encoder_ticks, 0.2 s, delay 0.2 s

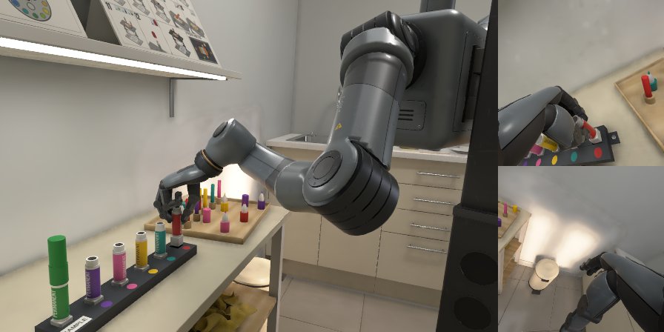R joints 48 147 -79 130 -48 22 159, 380 -424 282, 0 -1 -100, 100 -1 0, 96, tips 17 -13 122, 29 106 123, 6 107 125, -18 107 121. L joints -25 46 -11 132 -4 -74 76, 421 378 94, 11 2 -99, -75 -66 -10, 12, tips 16 -32 123, 25 -59 125, 6 -61 124, -14 -42 57. Torso joints 685. Base. Camera -230 813 358, 69 -70 -18, -71 -71 4
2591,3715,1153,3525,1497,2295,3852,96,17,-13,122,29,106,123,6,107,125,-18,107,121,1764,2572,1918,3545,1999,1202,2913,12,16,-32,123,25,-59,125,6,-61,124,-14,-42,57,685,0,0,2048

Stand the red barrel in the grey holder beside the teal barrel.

2589,3714,1156,3525,1497,2295,3854,96,17,-13,122,29,106,124,6,107,125,-18,107,121,1764,2569,1914,3533,1994,1213,2915,0,20,-52,116,24,-47,120,6,-52,120,-13,-42,57,685,0,0,2048
